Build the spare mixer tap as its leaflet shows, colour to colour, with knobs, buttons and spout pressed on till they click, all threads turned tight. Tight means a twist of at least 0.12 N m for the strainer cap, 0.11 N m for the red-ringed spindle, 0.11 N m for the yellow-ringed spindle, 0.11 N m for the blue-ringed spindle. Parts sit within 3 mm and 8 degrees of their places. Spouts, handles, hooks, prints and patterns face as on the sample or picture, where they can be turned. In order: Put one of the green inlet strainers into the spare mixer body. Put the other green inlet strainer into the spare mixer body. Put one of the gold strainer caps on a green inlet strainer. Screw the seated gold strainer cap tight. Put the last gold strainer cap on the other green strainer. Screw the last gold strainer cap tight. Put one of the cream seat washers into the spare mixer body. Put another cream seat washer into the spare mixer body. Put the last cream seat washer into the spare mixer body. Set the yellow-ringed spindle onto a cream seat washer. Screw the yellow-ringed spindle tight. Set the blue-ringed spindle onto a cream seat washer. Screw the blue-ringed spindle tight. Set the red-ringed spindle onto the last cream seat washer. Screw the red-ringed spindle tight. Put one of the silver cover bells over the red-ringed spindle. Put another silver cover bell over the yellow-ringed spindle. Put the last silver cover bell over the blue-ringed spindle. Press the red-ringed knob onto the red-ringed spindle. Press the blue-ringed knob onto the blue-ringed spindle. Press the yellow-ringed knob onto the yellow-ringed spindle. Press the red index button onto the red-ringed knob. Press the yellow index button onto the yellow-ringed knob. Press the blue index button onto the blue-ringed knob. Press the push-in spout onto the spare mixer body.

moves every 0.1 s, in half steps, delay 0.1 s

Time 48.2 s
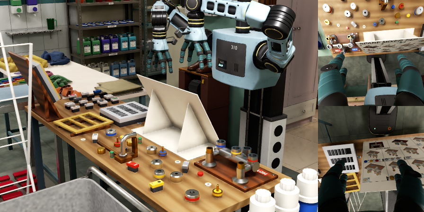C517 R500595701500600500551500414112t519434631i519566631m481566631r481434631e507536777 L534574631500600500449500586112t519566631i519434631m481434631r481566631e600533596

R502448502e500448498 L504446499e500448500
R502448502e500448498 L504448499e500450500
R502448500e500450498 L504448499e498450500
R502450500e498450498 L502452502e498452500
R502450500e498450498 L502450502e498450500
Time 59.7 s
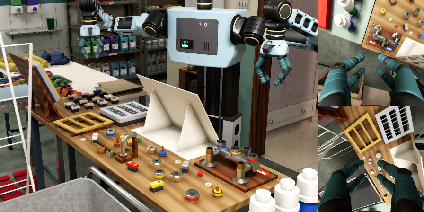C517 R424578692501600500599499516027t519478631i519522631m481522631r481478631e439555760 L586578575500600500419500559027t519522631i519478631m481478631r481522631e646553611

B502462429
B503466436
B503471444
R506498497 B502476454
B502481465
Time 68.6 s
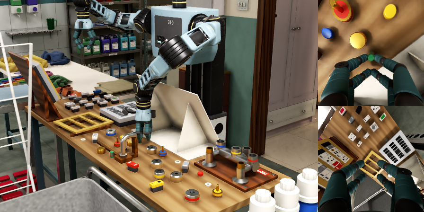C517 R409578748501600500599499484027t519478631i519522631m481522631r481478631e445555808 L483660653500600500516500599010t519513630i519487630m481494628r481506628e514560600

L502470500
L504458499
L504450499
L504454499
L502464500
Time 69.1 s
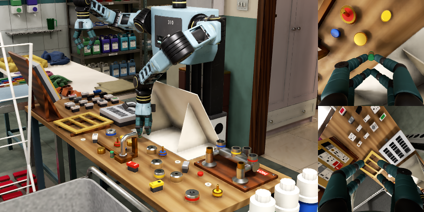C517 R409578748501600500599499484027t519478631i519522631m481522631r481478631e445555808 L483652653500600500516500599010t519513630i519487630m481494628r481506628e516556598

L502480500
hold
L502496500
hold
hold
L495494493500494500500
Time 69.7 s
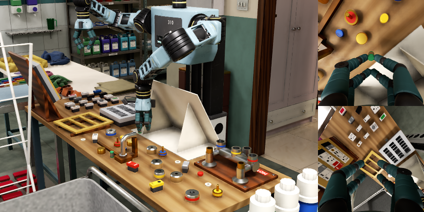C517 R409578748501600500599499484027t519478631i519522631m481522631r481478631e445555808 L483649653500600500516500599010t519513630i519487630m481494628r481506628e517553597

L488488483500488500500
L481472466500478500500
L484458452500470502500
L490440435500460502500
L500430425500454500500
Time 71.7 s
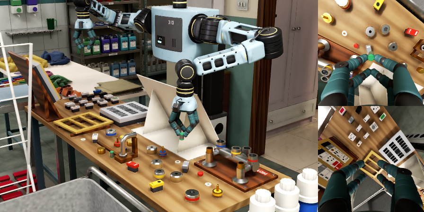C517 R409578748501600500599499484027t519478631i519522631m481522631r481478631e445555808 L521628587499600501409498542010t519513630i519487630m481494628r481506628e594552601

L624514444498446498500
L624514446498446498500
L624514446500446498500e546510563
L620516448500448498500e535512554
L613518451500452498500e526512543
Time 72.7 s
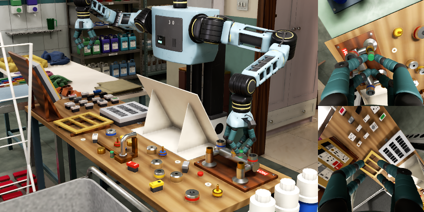C517 R410578748500600500599500484027t519478631i519522631m481522631r481478631e445555808 L566635567499600501403500474010t519513630i519487630m481494628r481506628e613558623

L504504501
hold
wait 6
L498500502
hold
hold
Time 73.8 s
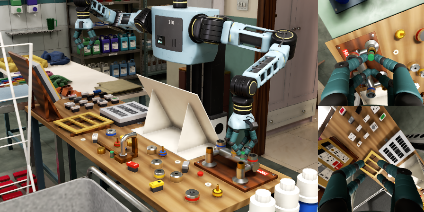C517 R410578748500600500599500484027t519478631i519522631m481522631r481478631e445555808 L567636566500600500404500472010t519513630i519487630m481494628r481506628e613558623

L500498502
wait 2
L500504500
L500508500
L500514500
L500516502
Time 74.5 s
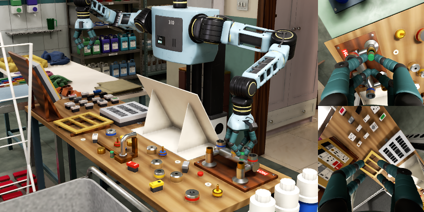C517 R410578748500600500599500484027t519478631i519522631m481522631r481478631e445555808 L567637566500600500404500472010t519513630i519487630m481494628r481506628e612558622

L499516504
L499514506
L501514504
L500516502t500491497r500492496
L502514500
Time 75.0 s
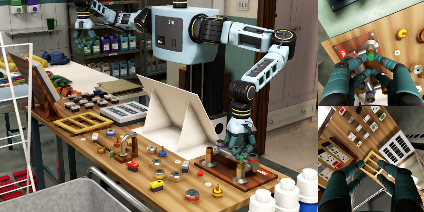C517 R410578748500600500599500484027t519478631i519522631m481522631r481478631e445555808 L566640567500600500404500472010t519513630i519487630m481494628r481506628e612558621

L500512500
Le500508502
hold
hold
hold
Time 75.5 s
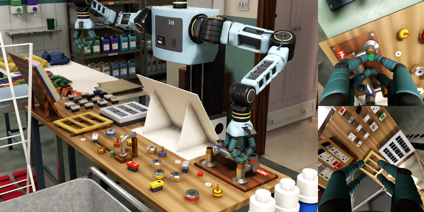C517 R410578748500600500599500484027t519478631i519522631m481522631r481478631e445555807 L566643566500600500404500472010t519513630i519487630m481494628r481506628e611559621

hold
Lt500495499i500509497m500504498r500496498
Lt500501500i500501500m500501500r500501500
Lt500502500i500498500m500498500r500502500
Lt500504500i500496500m500496500r500504500
Lt500504500i500495500m500495500r500504500
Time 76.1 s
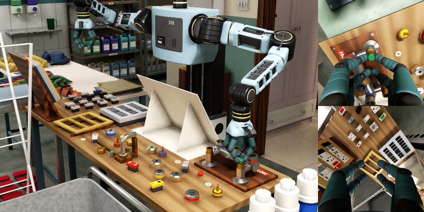C517 R410578748500600500599500484027t519478631i519522631m481522631r481478631e445555807 L566643566500600500404500472013t519515631i519486631m481493629r481508629e611559621

hold
Lm500493501r500507501
Lm500493502r500507502
L502494502i500499500m500493502r500507502
L502486502m500495502
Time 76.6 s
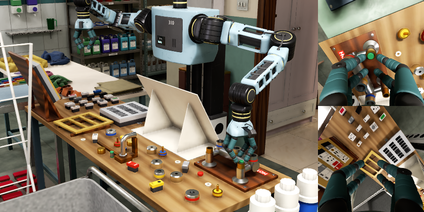C517 R410578748500600500599500484027t519478631i519522631m481522631r481478631e445555807 L566643566500600500404500472022t519519631i519481631m481485630r481515630e611559621

L502478502r500503501
L500470502t500501500
L500468502m500499500
L500470500m500499500
L502476502
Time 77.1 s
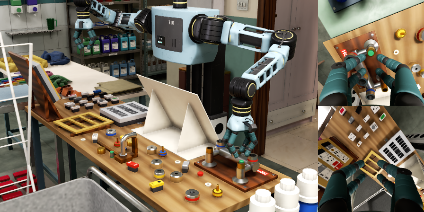C517 R410578748500600500599500484027t519478631i519522631m481522631r481478631e445555807 L566638567500600500404500472023t519520631i519481631m481481631r481519631e612558622

hold
Lr500501500
hold
L500500500
hold
hold
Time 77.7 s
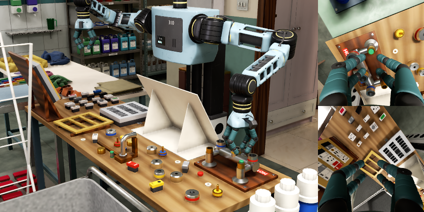C517 R410578748500600500599500484027t519478631i519522631m481522631r481478631e445555807 L566635567500600500404500472023t519520631i519481631m481481631r481520631e613558623

hold
L491492505t500502500i500498500m500498500r500502500
L477486509500498500500
L452480520500496500500i500498500m500498500e495502491
L429480529e487504479
L405480543500494500500e480504468
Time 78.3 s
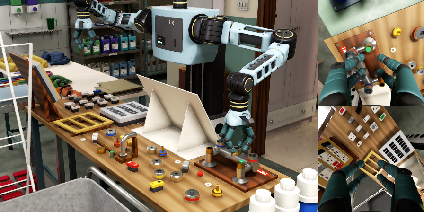C517 R410578748500600500599500484027t519478631i519522631m481522631r481478631e445555807 L563634568500600500404500471027t519522631i519479631m481479631r481521631e612557622

L390484551500492500500
L378488558500490502500
L375492561502492502500
L373492561502492502500
L373492561502492502500
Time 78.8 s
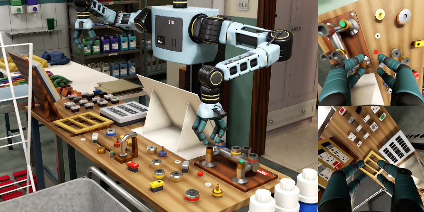C517 R409578748500600500599500484027t519478631i519522631m481522631r481478631e445555808 L539630578500600499406500466027t519522631i519478631m481479631r481522631e605556612

L373492563500490502500
L373492563500490502500
L373494563500492502500
L373492563502492502500
L373492563502492502500
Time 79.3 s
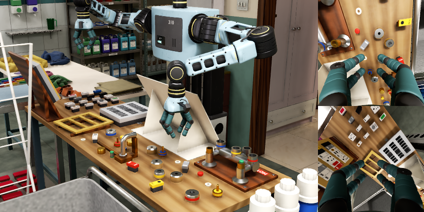C517 R409578748500600500599500484027t519478631i519522631m481522631r481478631e445555808 L512629591501600500408500460027t519522631i519478631m481478631r481522631e584550594

L373492563500490502500
L373492561500490502500
L371492561500490502500
L371492561500492502500e359492504
L371494561500492502500e357494519
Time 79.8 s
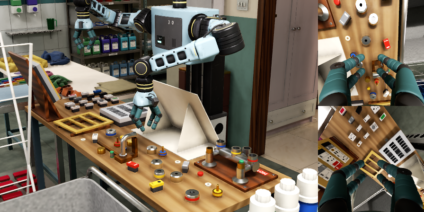C517 R409578748500600500599500484027t519478631i519522631m481522631r481478631e445555808 L487628602501600500411501454027t519522631i519478631m481478631r481522631e554546587

L375498561501492504500e363500530
L379506562501490504500e374508539
L387522561501490504500
L401544557500492502500
L424568548500492502500
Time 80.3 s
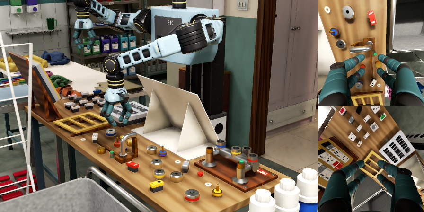C517 R409578748500600500599500484027t519478631i519522631m481522631r481478631e445555808 L457628617501600500415501448027t519522631i519478631m481478631r481522631e525547593

L450586537500492502500
L480590519501492504500
L504580503501492504500
L519558491
L524536487500496502500
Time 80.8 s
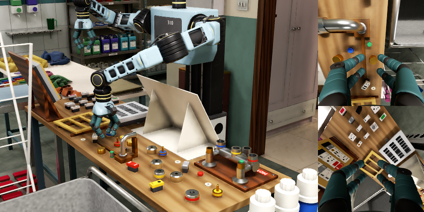C517 R409578748501600500599499484027t519478631i519522631m481522631r481478631e445555808 L446643624501600500418501443027t519522631i519478631m481478631r481522631e512557601

hold
L509506495
hold
hold
hold
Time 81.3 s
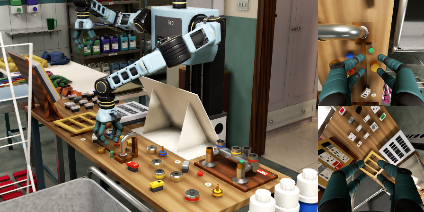C517 R409578748501600500599499484027t519478631i519522631m481522631r481478631e445555808 L449650622500600500419500442027t519522631i519478631m481478631r481522631e514559600

hold
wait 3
L504498498
L506498497
hold
hold
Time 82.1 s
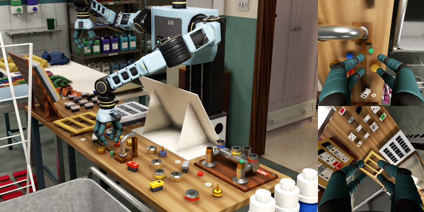C517 R409578748501600500599499484027t519478631i519522631m481522631r481478631e445555808 L449650622500600500419500442027t519522631i519478631m481478631r481522631e514559600

hold
hold
L502512500
L504526499
L504544498
L504552498
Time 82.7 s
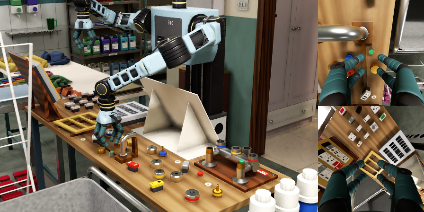C517 R409578748501600500599499484027t519478631i519522631m481522631r481478631e445555808 L450652622500600500419500442027t519522631i519478631m481478631r481522631e514560600

L504546498
L504532499
hold
hold
hold
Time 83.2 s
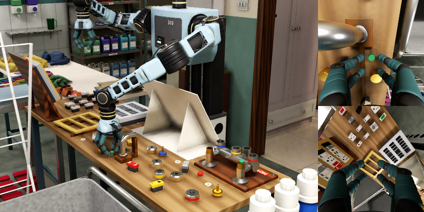C517 R409578748501600500599499484027t519478631i519522631m481522631r481478631e445555808 L450660622500600500419500442027t519522631i519478631m481478631r481522631e512565602

Lt500495500i500506500m500506500r500494500
Lt500497500i500502500m500502500r500498500
Lt500496499i500507498m500508498r500493498
Lt500495500i500505500m500505500r500495500
hold
Li500503501m500503501
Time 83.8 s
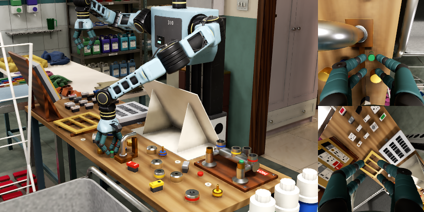C517 R409578748501600500599499484027t519478631i519522631m481522631r481478631e445555808 L450660622500600500419500442019t519518630i519483630m481483631r481517630e512565602

Lt500496500i500504500m500504500r500496500
Lt500498499i500503499m500503499r500498499
Lt500495498i500509497m500508497r500492497
Lt500491496i500515493m500513494r500488494
Lt500490496i500516493m500513494r500487494
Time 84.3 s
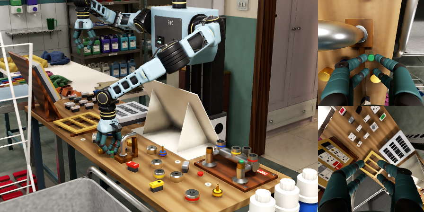C517 R409578748501600500599499484027t519478631i519522631m481522631r481478631e445555808 L450660622500600500419500442012t519514631i519486631m481489630r481511630e512565602

L502498500t500489496i500516493m500510495r500490496
L502494500t500490496
L502482500
L504470499
L504456499
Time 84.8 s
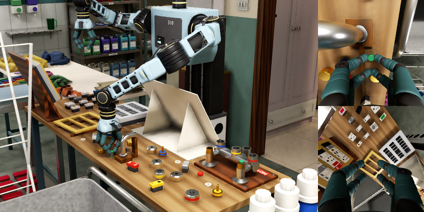C517 R409578748501600500599499484027t519478631i519522631m481522631r481478631e445555808 L450660622500600500419500442010t519513630i519487631m481495628r481506628e513564602

L504450499
L502454500
L502464500
L502478498
hold
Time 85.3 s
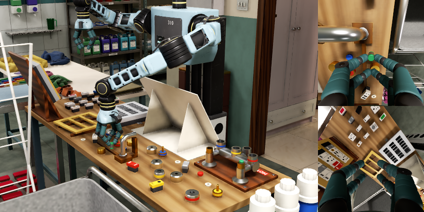C517 R409578748501600500599499484027t519478631i519522631m481522631r481478631e445555808 L450651622500600500419500442010t519513630i519487631m481494628r481506628e514559600

hold
hold
L495492505500498500500
L489480507500496500500e487488508
L484460504500492500500e487476506
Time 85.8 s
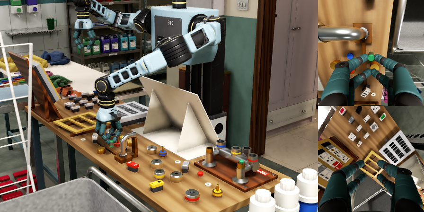C517 R409578748501600500599499484027t519478631i519522631m481522631r481478631e445555808 L449648622500600500419500441010t519513630i519487631m481494628r481506628e514559600

L488442498500490500500
L500424488500488500500
L519410475500484500500
L545412462500482500500
L570422453500482500500
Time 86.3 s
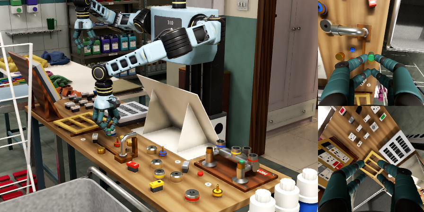C517 R409578748501600500599499484027t519478631i519522631m481522631r481478631e445555808 L448634620500600500425500434010t519513630i519487631m481494628r481506628e515552598

L592444446500482500500
L606464446502482500500
L618486446502482498500
L626500447502482498500
L630508447500482498500
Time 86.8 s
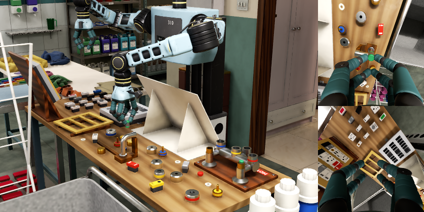C517 R409578748501600500599499484027t519478631i519522631m481522631r481478631e445555808 L469624609499600500434500425010t519513630i519487631m481494628r481506628e536545589

L630512447500482498500
L630512449500482498500
L630512449500482498500
L632510448500482498500
L632510448500484498500
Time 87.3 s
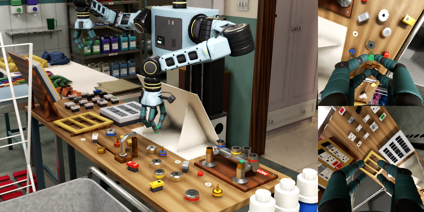C517 R409578748501600500599499484027t519478631i519522631m481522631r481478631e445555808 L496626598499600500445500416010t519513630i519487631m481494628r481506628e566548588

L632512448500484498500
L631512451500482498500
L628514457500482498500
L621514470500482498500e597524578
L608518496500484498500e587522579
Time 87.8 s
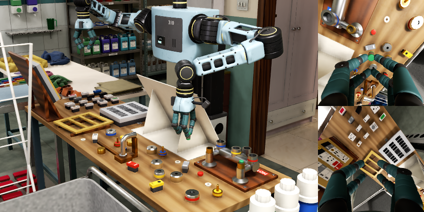C517 R409578748501600500599499484027t519478631i519522631m481522631r481478631e445555808 L521628588499600500455500411010t519513630i519487631m481494628r481506628e594552600

L593522520500484498500e570520576
L572528539500486498500
L550528546500488498500
L529526539
L515522524
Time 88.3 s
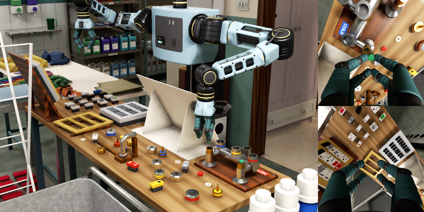C517 R410578748501600500599499484027t519478631i519522631m481522631r481478631e445555807 L540634592500600500466500406010t519513630i519487631m481494628r481506628e608555615

hold
hold
L502502502
L502500502
hold
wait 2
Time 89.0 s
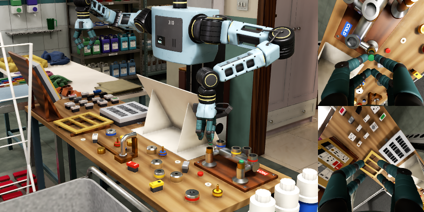C517 R409578748501600500599499484027t519478631i519522631m481522631r481478631e445555807 L541636594500600500467500406010t519513630i519487631m481494628r481506628e609555617

hold
hold
L500500502
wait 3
L500504500
L500508500
L500514500
L500518502
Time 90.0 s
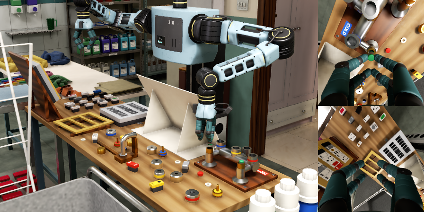C517 R409578748501600500599499484027t519478631i519522631m481522631r481478631e445555807 L541637595500600500467500406010t519513630i519487631m481494628r481506628e609555616

L498518502e492492487
L498516502e490490485
L498516502e492490487
L500516502
L500514502
